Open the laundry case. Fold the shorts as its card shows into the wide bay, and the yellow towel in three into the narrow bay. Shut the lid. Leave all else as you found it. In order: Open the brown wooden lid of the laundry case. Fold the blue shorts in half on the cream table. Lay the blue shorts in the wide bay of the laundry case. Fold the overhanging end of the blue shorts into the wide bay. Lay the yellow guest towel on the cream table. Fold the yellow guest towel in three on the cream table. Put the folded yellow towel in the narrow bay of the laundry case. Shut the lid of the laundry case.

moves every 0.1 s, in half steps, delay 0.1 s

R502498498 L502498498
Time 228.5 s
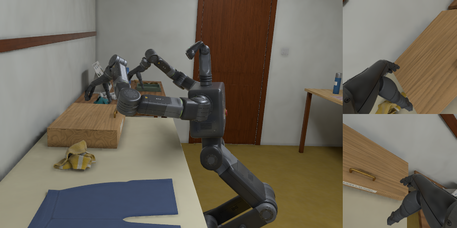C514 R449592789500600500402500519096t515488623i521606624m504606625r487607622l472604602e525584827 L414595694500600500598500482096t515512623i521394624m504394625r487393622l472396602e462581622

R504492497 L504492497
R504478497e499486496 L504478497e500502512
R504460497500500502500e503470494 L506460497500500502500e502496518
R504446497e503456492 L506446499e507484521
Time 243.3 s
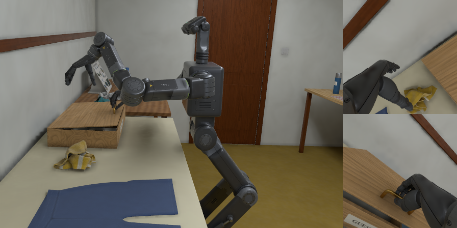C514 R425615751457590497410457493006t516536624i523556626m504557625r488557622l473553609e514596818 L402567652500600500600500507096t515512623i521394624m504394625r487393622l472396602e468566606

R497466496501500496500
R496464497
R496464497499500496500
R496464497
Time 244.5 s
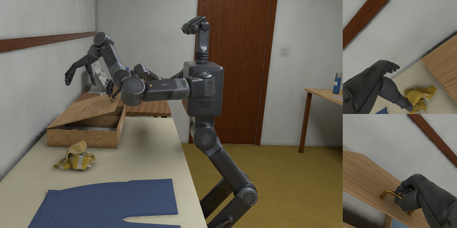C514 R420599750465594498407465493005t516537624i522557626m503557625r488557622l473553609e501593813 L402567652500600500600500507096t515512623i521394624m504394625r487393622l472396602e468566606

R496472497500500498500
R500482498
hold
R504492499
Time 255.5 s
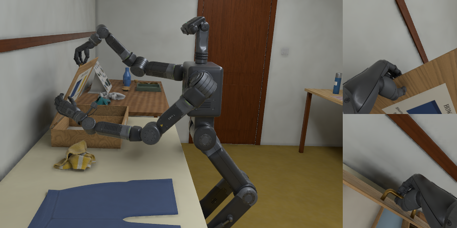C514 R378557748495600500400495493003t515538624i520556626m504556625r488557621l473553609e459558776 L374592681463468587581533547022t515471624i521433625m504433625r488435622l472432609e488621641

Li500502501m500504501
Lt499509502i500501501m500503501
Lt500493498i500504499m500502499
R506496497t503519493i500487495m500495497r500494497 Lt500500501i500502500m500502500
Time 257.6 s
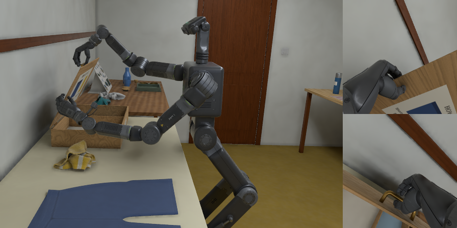C514 R378557748495600500400495493020t515529624i521564625m504564626r487565622l473567609e459559776 L375592681463468587581533547014t515469624i521439626m504439625r488440621l472437609e488621641

hold
R514472498
R524448499
R532440500499500508500 Lt500497500
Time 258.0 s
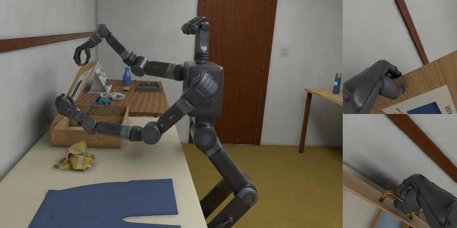C514 R380552748495600500400495493020t515529624i521564625m504564626r487565622l473567609e460556776 L375592681463467587581533547015t515469624i521439626m504439625r488438621l472436609e488621641

R536450501500500514500e512494527
R537458507498500518500 Le497498494
R540462509499500520500
R544472510497500523500 Lt500497500
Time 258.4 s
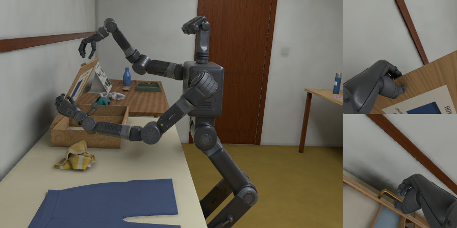C514 R386543749482598499402482493020t515529624i521564625m504564626r487565622l473567609e462557782 L375592681463467587581533547015t515469625i521439626m504439625r488438621l472436609e488621641

R550476513497500525500 Lt500497500
R559486520499500522500
R564492524499500522500 Lt500496499
R566496525499498522500
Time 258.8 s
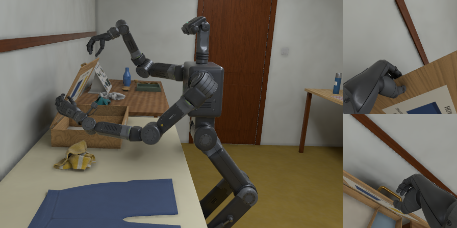C514 R397540753466594498406466494020t515529624i521564625m504564626r487565622l473567609e468564793 L375592681463467587581534547015t515469625i521439626m504439625r488438621l472436609e488621640

R561498522499498520500 Lt500495499
R540498513500500512500 Lt501496499
hold
Lt501496499
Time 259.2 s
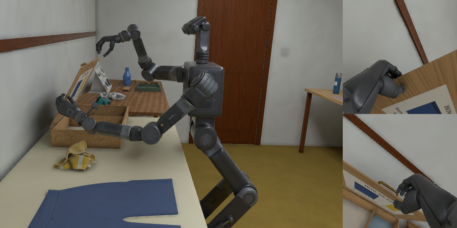C514 R405540757456590497410456494020t515529624i521564625m504564626r487565622l473567609e474569800 L375592681463468587581534547014t515468625i521439626m504439625r488438621l472436609e488621640

Lt501496498
hold
R506504503 L498494498500498498500
R509512507 L492492497501498494500
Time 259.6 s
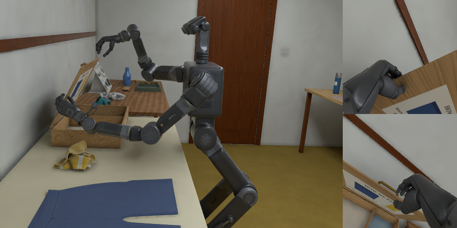C514 R405541757457590497410456494020t515529624i521564625m504564626r487565622l473567609e474569800 L374592681462468587582533548014t515468624i521439626m504439625r488438621l472436609e488621641

R511520509 L486490498503498490500e488490487
R513522508 L481490496502500488500t500495499
R513524508500500498500 L481490496500500488500
R513524508 L483492496500500488500
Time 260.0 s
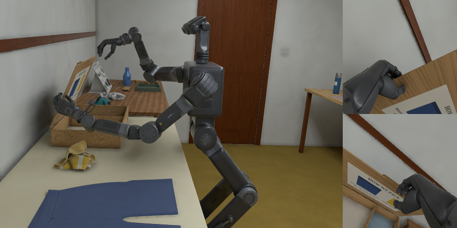C514 R407546759457590497410457494020t515529624i521564625m504564626r487565622l473567609e478573804 L371590681460470586584526548014t515468624i521439626m504439625r488438621l472436609e485618638

R513524510 L485492496500500488500
R513522510e525512521 L485492496500500488500
R513522510500500498500e525510521 L483492496500498488500
R513522508e525510519 L483492496503498490500
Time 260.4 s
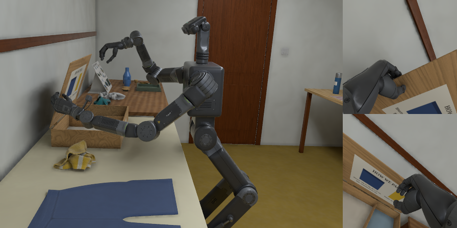C514 R409551762458590497410457494020t515529624i521564625m504564626r487565622l473567609e483575808 L367589680457473586586519548014t515468624i521439626m504439625r488438621l472436609e483616635

R513524508 L483492496503500490500
R511522509 L483492496500500488500
R512522511 L485494496500500488500
R513522510 L485492496500500488500t500496500
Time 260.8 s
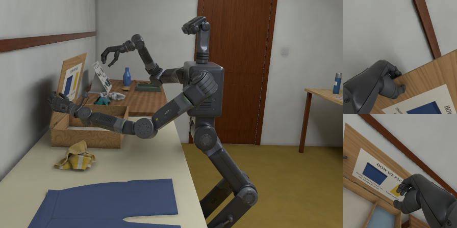C514 R411556764458591497410458494020t515529624i521564625m504564626r487565622l473567609e488578811 L363588680455476586587511549013t515467624i521439626m504439625r488438621l472436609e480613632

R513522508500500498500 L485494496500500488500t500497500
R513522508 L483494496500500488500
R513522510 L484496498500500488500
R513524510 L483494496501500490500
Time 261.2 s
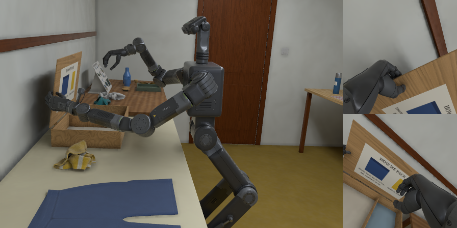C514 R414561766459591497409459494020t515529624i521564625m504564626r487565622l473567609e494580815 L360588680453479586587503548012t515466624i521439626m504439625r488438621l472436609e477608628

R513522510 L486494498501500490500
R513522508 L485496496500500488500t500499500
R511516507500500498500 L487496496501500490500
hold
